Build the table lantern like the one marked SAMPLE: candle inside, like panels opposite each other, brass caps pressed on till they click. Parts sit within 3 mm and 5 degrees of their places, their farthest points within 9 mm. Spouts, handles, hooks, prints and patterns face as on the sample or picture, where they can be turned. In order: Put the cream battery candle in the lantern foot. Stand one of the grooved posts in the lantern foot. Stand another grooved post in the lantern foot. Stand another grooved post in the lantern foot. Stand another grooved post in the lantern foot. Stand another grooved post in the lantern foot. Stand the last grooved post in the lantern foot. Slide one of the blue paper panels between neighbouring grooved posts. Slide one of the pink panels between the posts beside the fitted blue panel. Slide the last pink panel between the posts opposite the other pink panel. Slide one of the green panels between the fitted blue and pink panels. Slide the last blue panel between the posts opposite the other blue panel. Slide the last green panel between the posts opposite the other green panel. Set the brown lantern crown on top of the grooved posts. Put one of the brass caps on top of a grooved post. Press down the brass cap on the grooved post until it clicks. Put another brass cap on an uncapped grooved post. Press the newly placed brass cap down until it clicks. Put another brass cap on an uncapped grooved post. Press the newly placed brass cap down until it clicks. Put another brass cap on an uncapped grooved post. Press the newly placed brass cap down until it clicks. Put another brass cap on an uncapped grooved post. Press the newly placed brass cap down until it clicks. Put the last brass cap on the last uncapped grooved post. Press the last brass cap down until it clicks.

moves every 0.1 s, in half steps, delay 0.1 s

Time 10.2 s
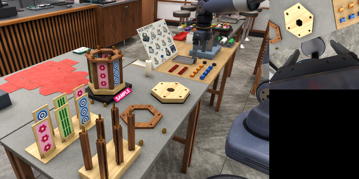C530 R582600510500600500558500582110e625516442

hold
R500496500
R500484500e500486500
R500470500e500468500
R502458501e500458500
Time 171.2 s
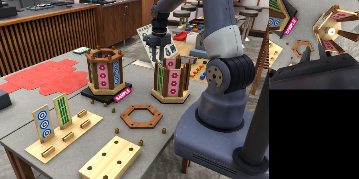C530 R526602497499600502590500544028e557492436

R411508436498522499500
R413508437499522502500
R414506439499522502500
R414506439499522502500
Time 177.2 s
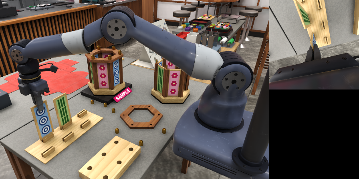C530 R410617415500600501585501447003e492537408

R571436527500498500500
R588452533
R596464539
R598470541
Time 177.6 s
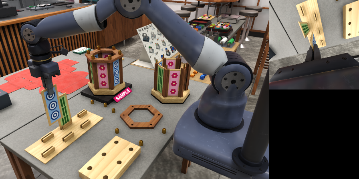C530 R424603420499600501586501448003e504518410

R600470542
R598470541501498498500
R598470541
R597468543
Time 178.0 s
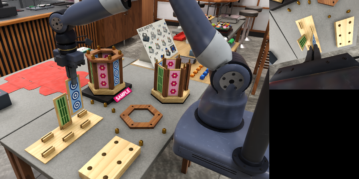C530 R444597430499600501586501449003e520502413

R596468545
R596470545
R594472544500498500500
R594470546
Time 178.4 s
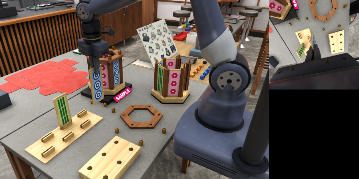C530 R465591439499600501586501449003e536492414

R593470548
R593470548
R593470548
R592470550499498497500
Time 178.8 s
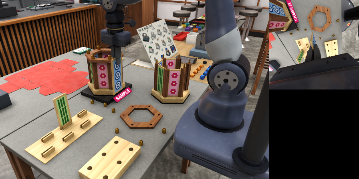C530 R485585450499600501586502450003e551487413

R590472551
R592470552
R592470552
R591470554
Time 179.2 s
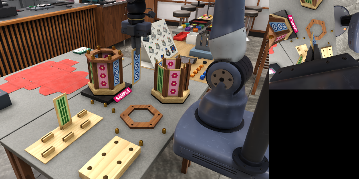C530 R505579460499600500587501450003e563484411

R588472555501498498500
R587472557
R587472557
R585474558
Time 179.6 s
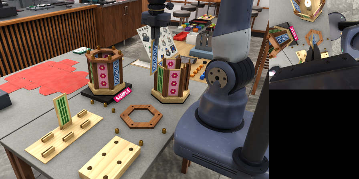C530 R524572472500600500587501451003e570483408

R588478561502498501500
R588484561
R586488561
R587490563
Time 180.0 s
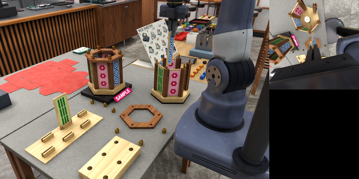C530 R543568485499600501588501452003e572483409

R585494562
R576502554
R558512544501498498500
R536518529
